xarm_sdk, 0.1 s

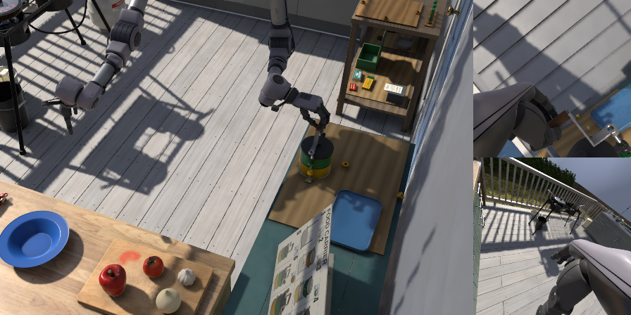R 576 -420 260, 13 -3 -99, -84 -53 -9, 96, tips 15 -12 123, 26 105 124, 5 106 125, -16 106 122, -40 102 103. L 375 473 239, 11 52 -84, -19 -82 -54, 12, tips 15 -32 123, 22 -59 125, 5 -59 125, -12 -42 56, -28 -39 51. Base. Camera 1830 454 1500, -69 -14 -71, -20 98 1
right.set_servo_cartesian([576.4, -419.5, 260.2, -174.8, -5.4, -58.4])
right.set_gripper_position(850)
right.move_thumb(15.0, -12.0, 123.1)
right.move_index(25.9, 105.4, 124.4)
right.move_middle(5.0, 106.3, 125.3)
right.move_ring(-16.1, 106.2, 121.7)
right.move_little(-39.7, 102.0, 103.2)
left.set_servo_cartesian([374.6, 473.3, 238.8, -147.6, 0.4, -12.6])
left.set_gripper_position(108)
left.move_thumb(15.1, -31.9, 123.4)
left.move_index(21.5, -59.3, 124.9)
left.move_middle(5.0, -58.9, 124.9)
left.move_ring(-11.7, -42.3, 55.5)
left.move_little(-27.5, -39.2, 50.9)
base.move(0.0, 0.0, 0.0)

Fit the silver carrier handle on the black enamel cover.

right.set_servo_cartesian([576.4, -419.5, 260.4, -174.8, -5.4, -58.4])
left.set_servo_cartesian([374.6, 473.9, 237.5, -147.4, 0.3, -12.3])
left.set_gripper_position(0)
left.move_thumb(17.2, -48.5, 118.1)
left.move_index(20.5, -50.3, 121.8)
left.move_middle(5.0, -50.9, 121.5)
left.move_ring(-11.6, -42.4, 55.5)
left.move_little(-27.2, -38.9, 51.6)
